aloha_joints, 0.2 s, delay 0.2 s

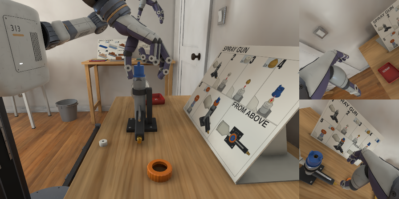R joints 112 50 -98 123 71 -79 76, 509 -160 200, 0 0 -100, 100 0 0, 62, tips 15 8 125, 24 85 125, 7 85 125, -10 40 66, -21 39 59. L joints 114 60 -74 98 84 -96 37, 537 321 378, 0 0 -100, -100 0 0, 96, tips 15 12 123, 21 -106 124, 4 -106 125, -13 -107 122, -28 -104 102. Torso joints 587. Camera 505 -605 276, 3 95 -31, 100 -3 -1
[1.993, 1.049, -1.289, 1.711, 1.473, -1.674, 0.642, 1.00, 0.015, 0.012, 0.123, 0.021, -0.106, 0.124, 0.004, -0.106, 0.125, -0.013, -0.107, 0.122, -0.028, -0.104, 0.102, 1.952, 0.875, -1.714, 2.151, 1.232, -1.381, 1.321, 0.65, 0.015, 0.008, 0.125, 0.024, 0.085, 0.125, 0.007, 0.085, 0.125, -0.010, 0.040, 0.066, -0.021, 0.039, 0.059, 0.587]

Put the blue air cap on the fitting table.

[1.995, 1.048, -1.288, 1.709, 1.474, -1.675, 0.642, 1.00, 0.015, 0.012, 0.123, 0.021, -0.106, 0.124, 0.004, -0.106, 0.125, -0.013, -0.107, 0.122, -0.028, -0.104, 0.102, 2.025, 0.642, -1.640, 2.082, 1.348, -1.487, 1.455, 0.65, 0.015, 0.008, 0.125, 0.023, 0.086, 0.126, 0.007, 0.085, 0.125, -0.010, 0.041, 0.066, -0.022, 0.039, 0.059, 0.586]
